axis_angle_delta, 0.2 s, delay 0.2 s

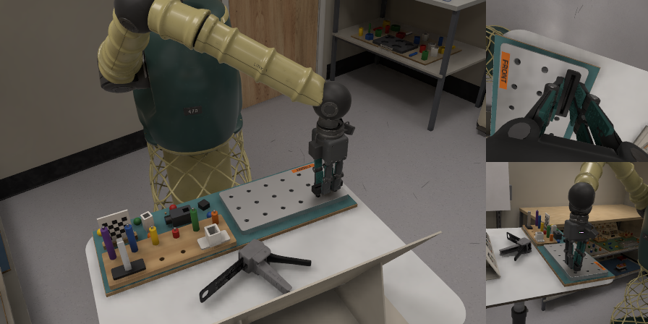R 678 301 64, 1 1 -100, 97 23 1, 21. Camera 1524 -30 785, -80 11 -59, 18 98 -6

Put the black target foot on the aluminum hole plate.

position: 0.0 -0.1 -1.2; gripper: 0.9
